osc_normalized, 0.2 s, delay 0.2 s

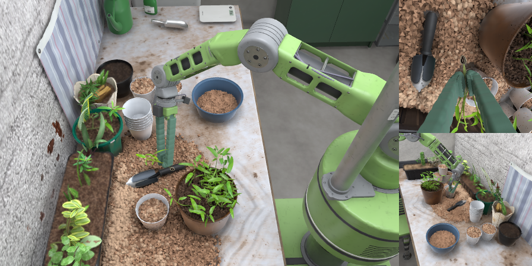R 261 643 178, -48 7 -87, -65 -70 31, 2. Camera -461 540 1263, 62 -2 -79, -3 -100 0

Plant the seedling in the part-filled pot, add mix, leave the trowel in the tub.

[-0.209, 0.062, 0.047, 0.163, 0.075, 0.150, 1.00]
